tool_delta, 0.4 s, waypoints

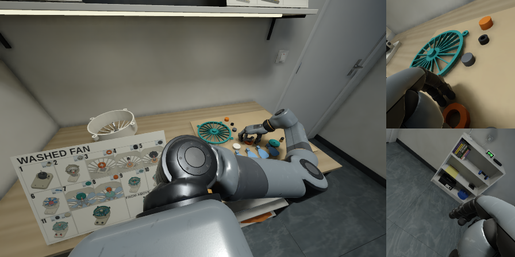R 439 285 -252, 0 100 0, 97 1 25, 96, tips 17 -13 122, 29 106 123, 6 107 125, -18 107 121. L 322 527 531, 1 100 0, 93 -1 -37, 59, tips 17 -9 124, 27 -85 125, 6 -84 124, -13 -40 67. Base. Head 76 40. Camera 552, 0 64 77, 100 0 0

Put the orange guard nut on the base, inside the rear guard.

R500500500t500500500i500500500r500500500 L500500500500500500486t500494500i500508500m500508500r500500500
